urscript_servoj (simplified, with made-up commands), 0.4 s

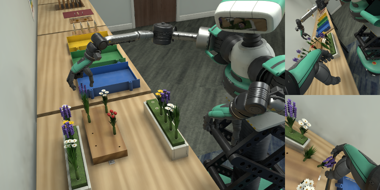R joints 105 34 -86 58 -106 64 -153, 733 -246 185, 0 0 -100, 100 -1 0, 62, tips 15 8 124, 23 85 126, 6 85 125, -10 41 66, -21 39 59. L joints 114 106 -80 132 130 -83 -45, 308 288 230, 1 0 -100, -25 97 -1, 68, tips 15 -5 124, 21 -88 125, 4 -88 126, -13 -89 121, -27 -88 109. Torso joints 200. Base. Camera 679 899 807, -16 -83 -53, -97 22 -5
right: servoj([1.8317, 0.5990, -1.5059, 1.0067, -1.8544, 1.1147, -2.6735])
right: rq_move(90)
right: set_thumb([0.015, 0.008, 0.124])
right: set_index([0.023, 0.085, 0.126])
right: set_middle([0.006, 0.085, 0.125])
right: set_ring([-0.010, 0.041, 0.066])
right: set_little([-0.021, 0.039, 0.059])
left: servoj([1.9835, 1.8496, -1.3894, 2.2959, 2.2644, -1.4485, -0.7833])
left: rq_move(74)
left: set_thumb([0.015, -0.005, 0.124])
left: set_index([0.021, -0.088, 0.125])
left: set_middle([0.004, -0.088, 0.126])
left: set_ring([-0.013, -0.089, 0.121])
left: set_little([-0.027, -0.088, 0.109])
set_torso([0.200])
set_base([0.000, 0.000, 0.0000])

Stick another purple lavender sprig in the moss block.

right: servoj([1.8283, 0.5963, -1.5071, 1.0049, -1.8566, 1.1094, -2.6716])
right: set_ring([-0.010, 0.041, 0.065])
right: set_little([-0.021, 0.039, 0.060])
left: rq_move(73)
left: set_index([0.021, -0.089, 0.125])
left: set_middle([0.004, -0.089, 0.126])
set_base([0.000, 0.000, 0.0003])
